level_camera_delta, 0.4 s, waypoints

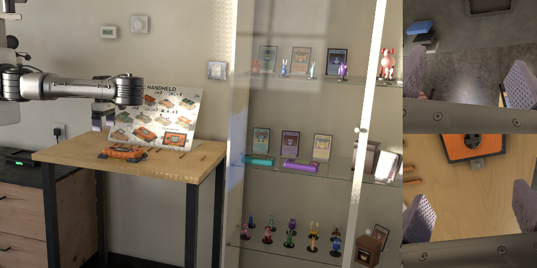R -395 403 1672, 0 100 0, -30 0 -95, 94. L -948 264 2092, 0 100 0, 81 0 -58, 94. Base. Camera 527, 1 25 97, 100 -3 0

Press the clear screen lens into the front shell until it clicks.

R494500502500500500500 L500500499500500500500 B500500500
